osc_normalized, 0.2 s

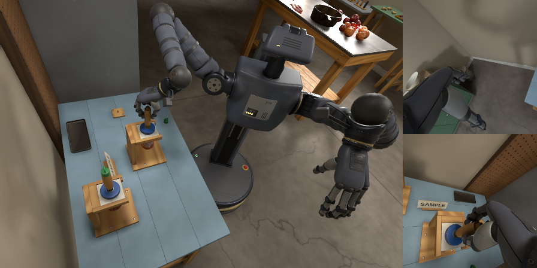R 322 -450 267, 0 1 -100, 3 -100 -1, 19, tips 15 29 124, 24 63 125, 6 65 125, -10 40 61, -21 40 55. L 593 85 451, 0 0 -100, -100 0 0, 96, tips 15 12 123, 21 -106 124, 4 -106 125, -13 -107 122, -28 -104 102. Base. Camera 905 -267 915, -65 4 -76, -16 97 19

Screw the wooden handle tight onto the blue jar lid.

[0.001, -0.003, -0.003, -0.005, 0.012, -0.620, 0.91, 0.000, 0.000, 0.000, 0.000, -0.009, -0.003, 0.001, -0.007, -0.002, 0.000, -0.001, -0.015, -0.006, 0.007, -0.008, 0.000, 0.000, 0.000, 0.000, 0.000, 0.000, -1.00, 0.000, 0.000, 0.000, 0.000, 0.000, 0.000, 0.000, 0.000, 0.000, 0.000, 0.000, 0.000, 0.000, 0.000, 0.000, 0.000, 0.000, 0.000]
